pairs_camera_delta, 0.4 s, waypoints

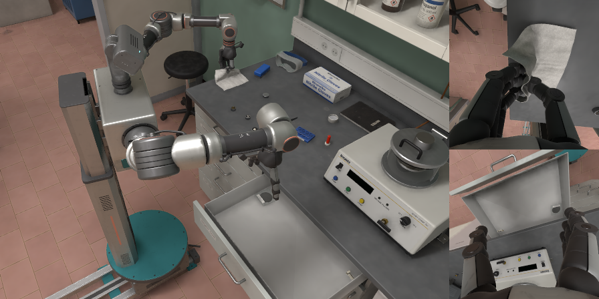R 130 87 1192, -1 71 70, -32 -67 67, 126, tips 0 -75 145, 23 74 147, 0 74 147, -23 74 147. L 15 -418 1989, -4 69 73, 56 62 -56, 0, tips 0 6 146, 23 1 145, 0 -10 149, -23 2 145. Base. Camera 2056, 1 -71 -70

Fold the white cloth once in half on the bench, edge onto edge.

R: position x=+0 y=+0 z=+0 | L: position x=+14 y=+14 z=-15 rotation rx=+14.1 ry=-6.4 rz=+6.6 thumb thumb_x=+0 thumb_y=-7 thumb_z=-4 index index_x=+0 index_y=+0 index_z=+0 middle middle_x=+0 middle_y=+10 middle_z=-5 ring ring_x=+0 ring_y=+0 ring_z=-1 | base forward=+0 left=+0 turn_left=+0.0
